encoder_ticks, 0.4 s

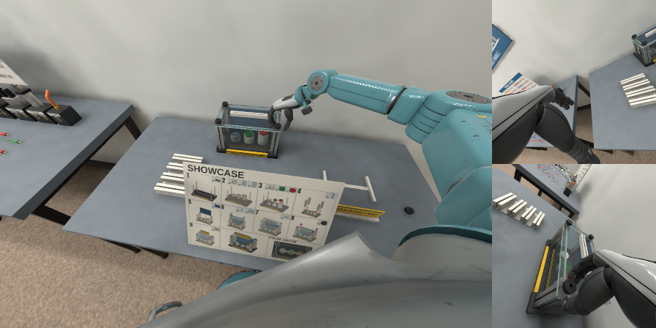R joints 81 56 -83 77 94 -48 -18, 585 -334 963, -1 -1 -100, 82 57 -1, 37, tips 15 21 124, 24 72 125, 7 73 125. L joints 67 70 -18 118 77 -105 34, 423 377 1213, 0 0 -100, -100 0 0, 96, tips 15 12 123, 21 -106 124, 4 -106 125. Torso joints 341. Base. Head -20 52. Camera 127 -26 1390, 58 -21 -79, -34 -94 0
2969,2690,1107,2929,3116,1501,1840,37,15,21,124,24,72,125,7,73,125,2810,2843,1843,3395,2927,853,2435,96,15,12,123,21,-106,124,4,-106,125,341,0,0,2048,1822,2639

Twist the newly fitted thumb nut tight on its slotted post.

2959,2533,1208,2584,3336,1207,1202,37,15,21,124,24,72,125,7,73,125,2810,2844,1844,3394,2927,853,2435,96,15,12,123,21,-106,124,4,-106,125,341,0,0,2048,1822,2639
